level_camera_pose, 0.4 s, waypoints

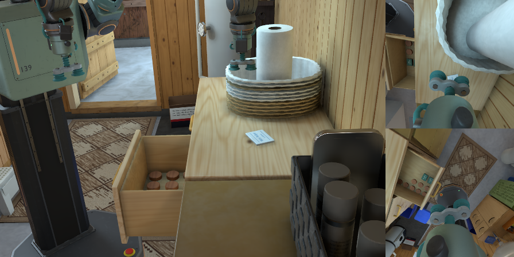R -318 309 951, 0 100 0, -75 0 -66, 40. L 120 383 1154, 0 100 1, 99 0 -15, 40. Camera 1452, -3 44 90, 100 6 0
R421577488500600500425500434040 L530596539500600501599500485040

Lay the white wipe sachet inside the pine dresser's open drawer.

L537609512501600499579499439040
